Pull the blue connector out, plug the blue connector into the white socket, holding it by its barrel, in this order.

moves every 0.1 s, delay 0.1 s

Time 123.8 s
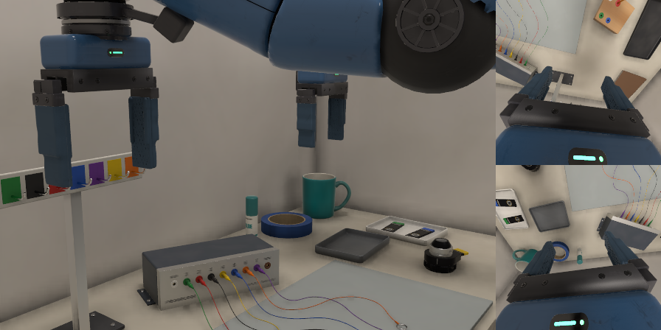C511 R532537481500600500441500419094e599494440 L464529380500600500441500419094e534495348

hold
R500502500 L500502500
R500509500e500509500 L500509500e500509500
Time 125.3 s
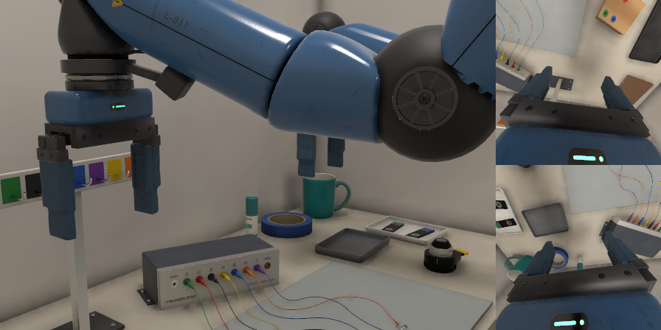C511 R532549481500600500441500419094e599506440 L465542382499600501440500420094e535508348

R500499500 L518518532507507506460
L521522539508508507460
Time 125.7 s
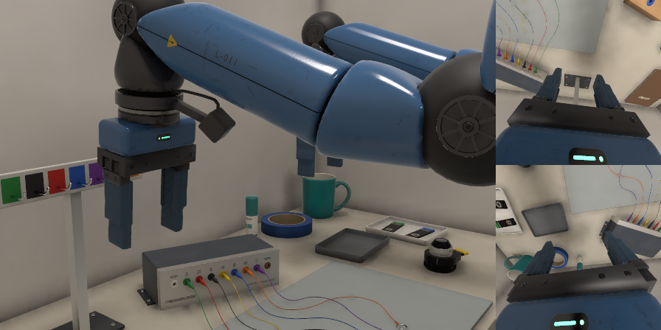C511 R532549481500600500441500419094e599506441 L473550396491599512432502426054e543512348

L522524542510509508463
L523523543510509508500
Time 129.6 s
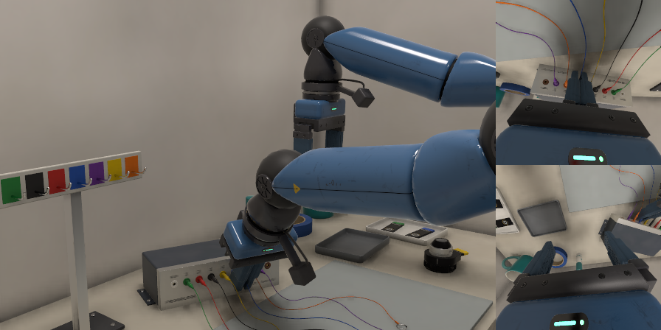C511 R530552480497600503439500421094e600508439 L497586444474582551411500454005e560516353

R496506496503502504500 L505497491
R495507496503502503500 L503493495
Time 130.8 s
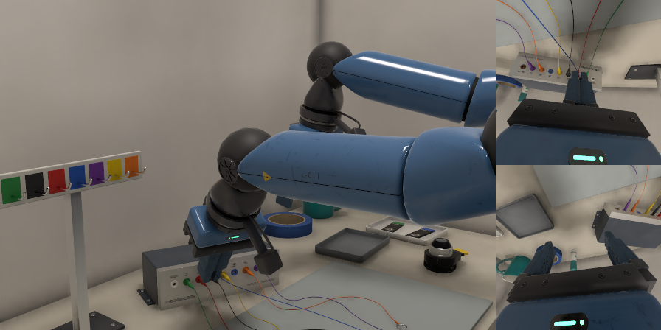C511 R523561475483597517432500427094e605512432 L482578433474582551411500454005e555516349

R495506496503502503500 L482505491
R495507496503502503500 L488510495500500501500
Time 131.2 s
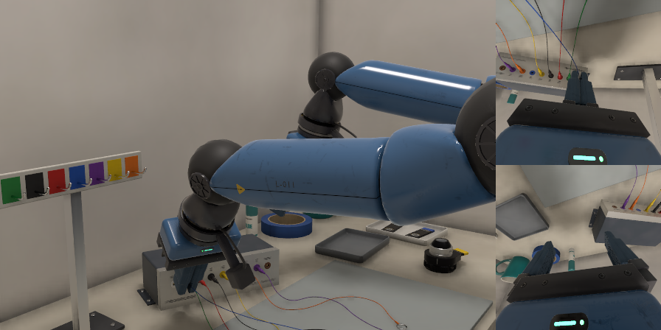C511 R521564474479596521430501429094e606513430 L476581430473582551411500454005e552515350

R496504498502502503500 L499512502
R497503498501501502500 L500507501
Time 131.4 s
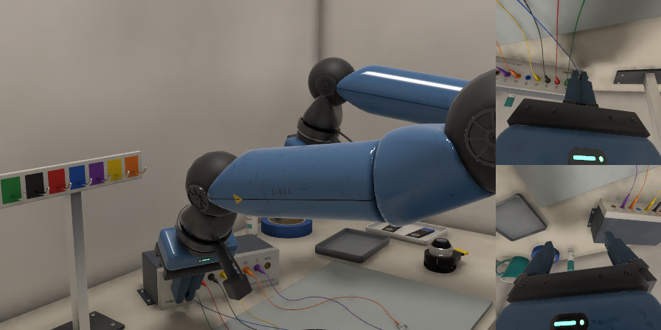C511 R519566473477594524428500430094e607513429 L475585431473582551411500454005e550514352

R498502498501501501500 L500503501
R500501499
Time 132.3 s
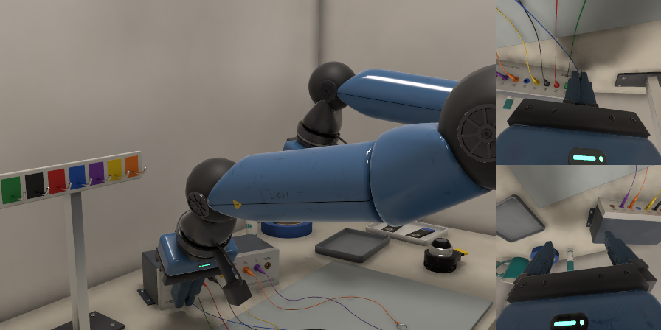C511 R519566473477594525428500431094e607514428 L475586431473582551411500454005e549513352

L499499503
L499499503
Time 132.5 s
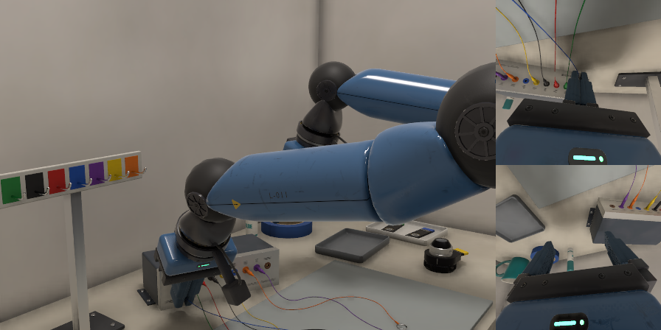C511 R519566473477594525428500431094e607514428 L475586432473582551411500454005e549513353

L498499503
hold
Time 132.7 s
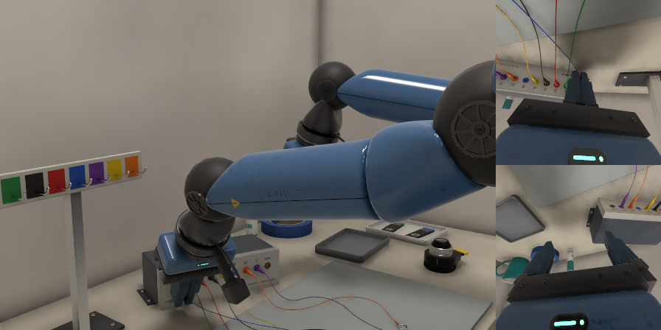C511 R519566473477594525428500431094e607514428 L475586432473582551411500454005e548513353

L499499503
hold
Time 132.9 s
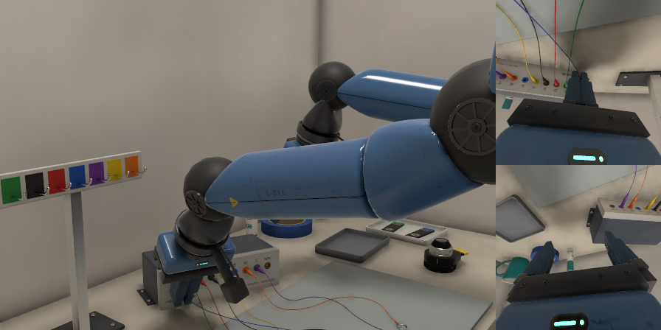C511 R519566473477594525428500431094e607514428 L475586432473582551411500454005e548512354

hold
hold
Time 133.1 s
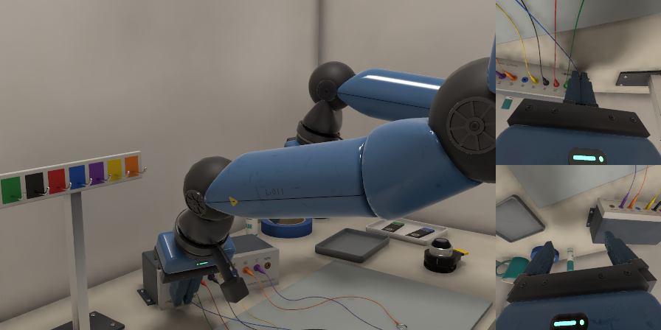C511 R519566473477594525428500431094e607514428 L475586433473582551411500454005e548512354

L498499503
L497499505
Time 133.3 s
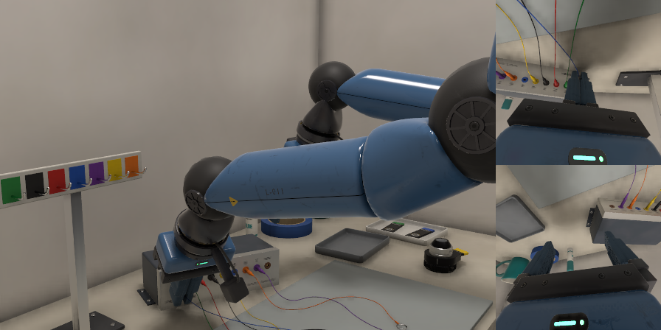C511 R519566473477594525428500431094e607514428 L474586433473582551411500454005e548512354

L497499506
L496499507
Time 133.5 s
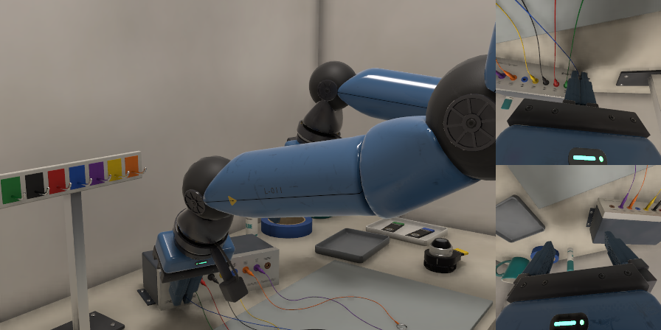C511 R519566472477594525428500431094e607514428 L474586433474582550411500454005e547512355

hold
hold
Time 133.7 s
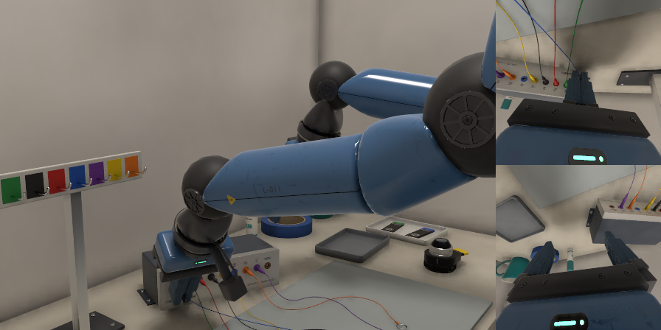C511 R519566472477594525428500431094e607514428 L474586434474582551411500454005e546511355

L499499502
L500499500
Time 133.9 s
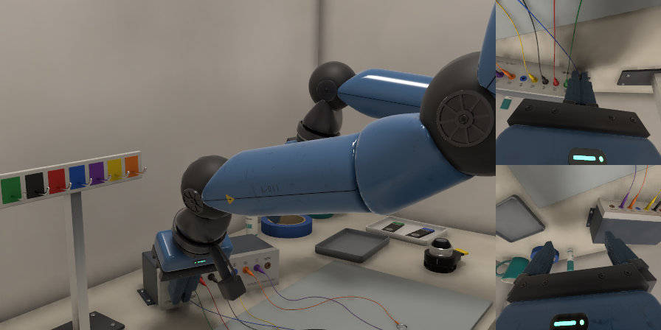C511 R519566473477594525428500431094e607514428 L474586434474582551411500454005e547511355

L500499499
L501499499
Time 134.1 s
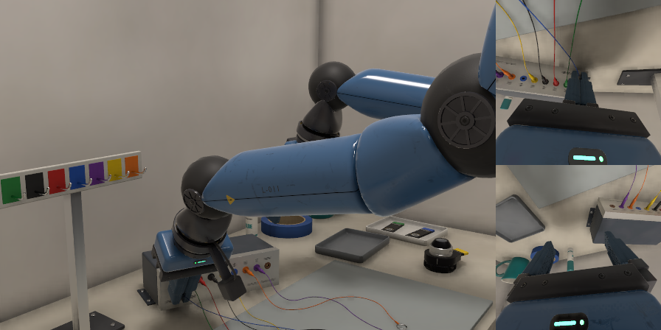C511 R519566473477594525428500431094e607514428 L474586434473582551411500454005e547512355

L501499499
hold
hold
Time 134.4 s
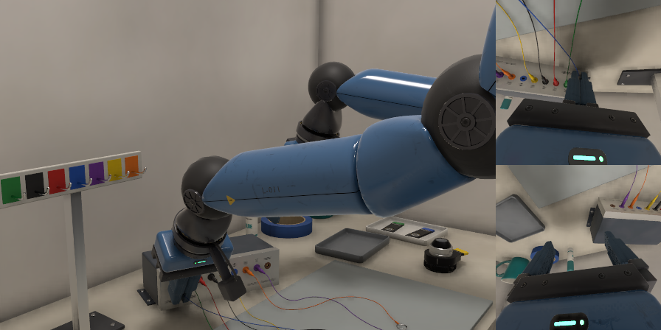C511 R519566473477594525428500431094e607514428 L474586434473582551411500454005e547512355

hold
L500499500500500500510
L500499500500500500505
hold
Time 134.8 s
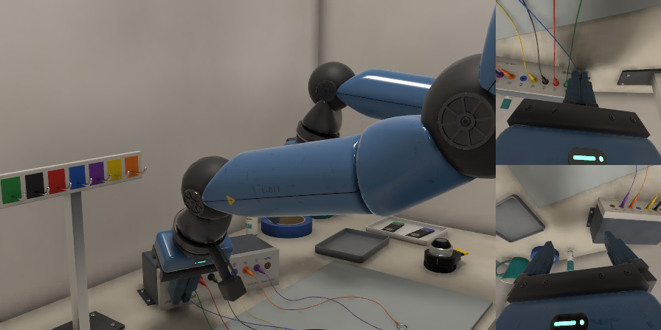C511 R519566473477594525428500431094e607514428 L474586434473582551411500454005e547512355

hold
hold
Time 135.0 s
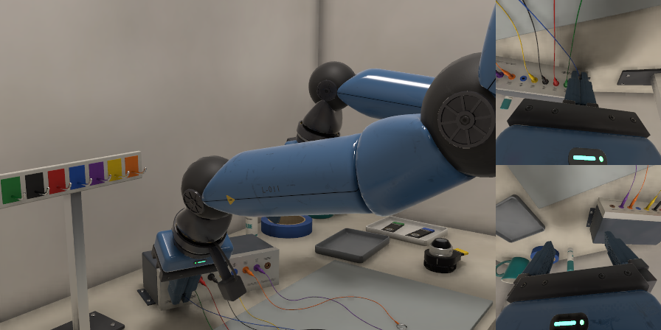C511 R519566473477594525428500431094e607514428 L474586434473582551411500454009e547512355

hold
hold
L501496500
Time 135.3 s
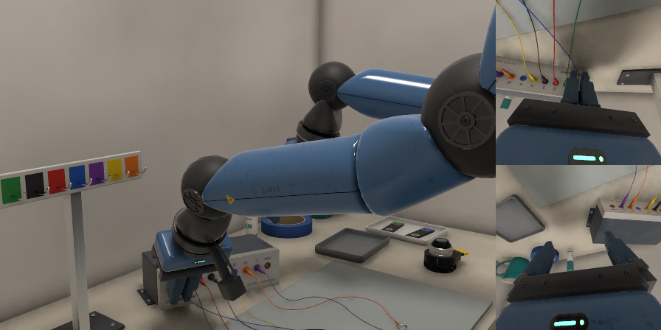C511 R519566473477594525428500431094e607514428 L474586434473582551411500454009e547512355

L501490499
L502483496
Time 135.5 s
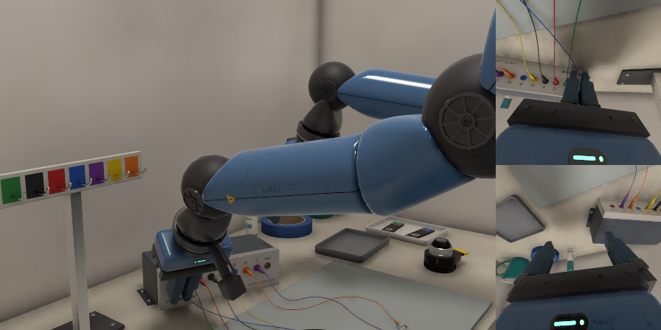C511 R519566473477594525428500431094e607514428 L474585434473582551411500454009e548512354

L504478492500500500540
L507474487500500500540
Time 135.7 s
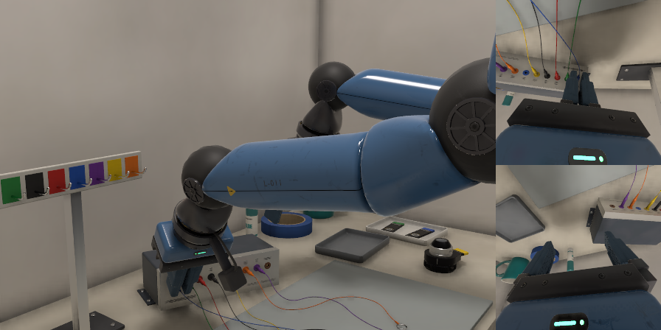C511 R519566473477594525428500431094e607514428 L474580433473582551411500454009e550514352

L509473483500500500540
L510477481500500500540
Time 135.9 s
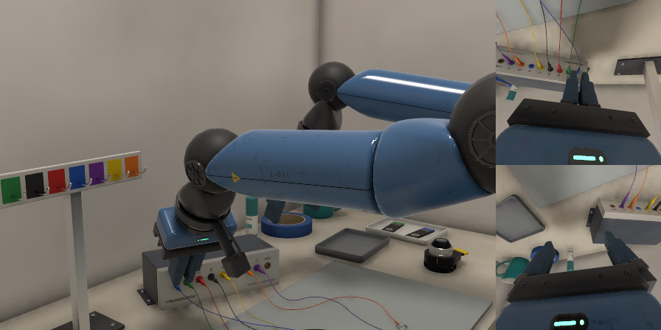C511 R519566473477594525428500431094e607514428 L476574430473582551411499454022e554516348

L510482481500500499540
L508487484500500499540
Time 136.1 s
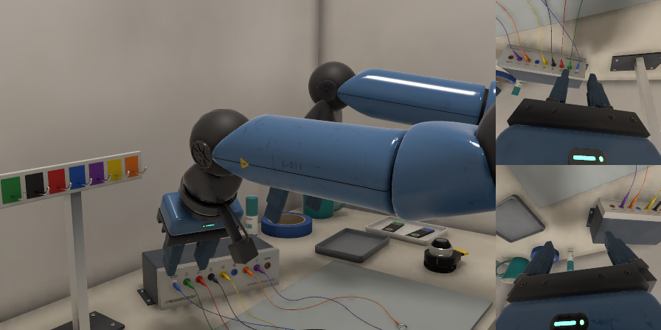C511 R519566473477594525428500431094e607514428 L478569425473582551411500454050e557518345

L506492489500500500537
L503496495
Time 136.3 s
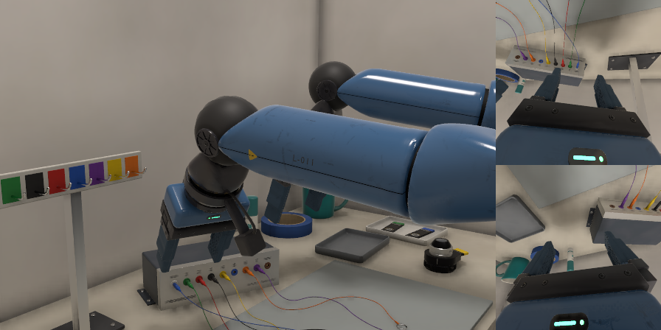C511 R519566473477594525428500431094e607514428 L480567422474582551411500454079e559519343

L501499499
hold
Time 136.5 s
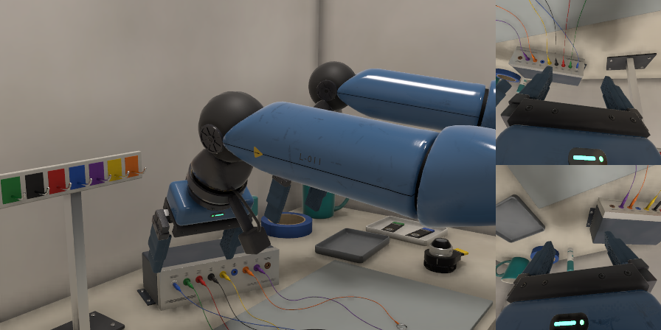C511 R519566473477594525428500431094e607514428 L480566421473582551411500454094e559519342

hold
hold
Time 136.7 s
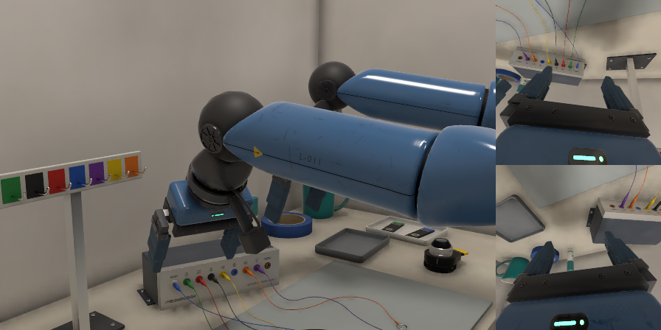C511 R519566473477594525428500431094e607514428 L481566421473582551411500454094e559519342

hold
hold
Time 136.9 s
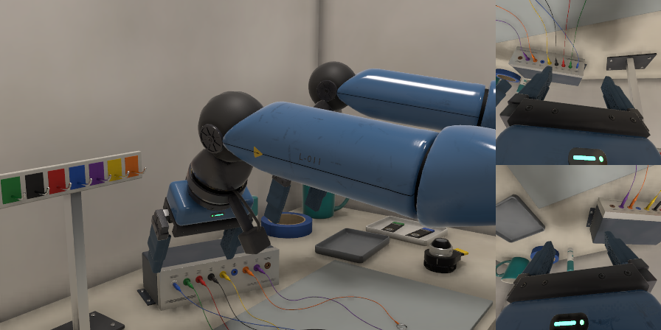C511 R519566473477594525428500431094e607514428 L481566421473582551411500454094e559519342

hold
hold
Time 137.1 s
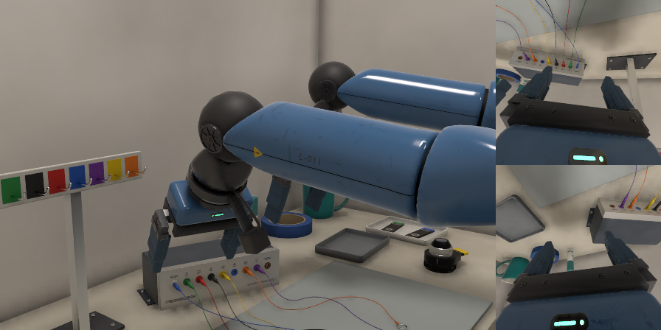C511 R519566473477594525428500431094e607514428 L481566421473582551411500454094e559519342

hold
hold
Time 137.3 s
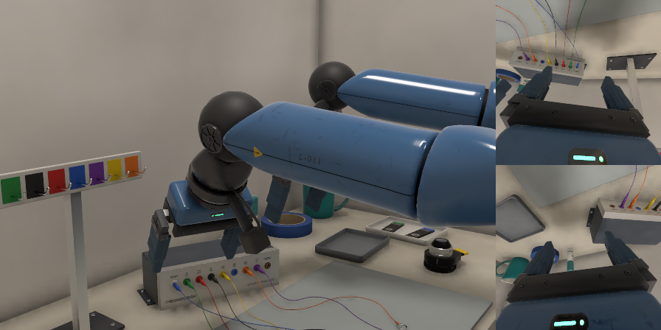C511 R519566473477594525428500431094e607514428 L481566421473582551411500454094e559519342

done
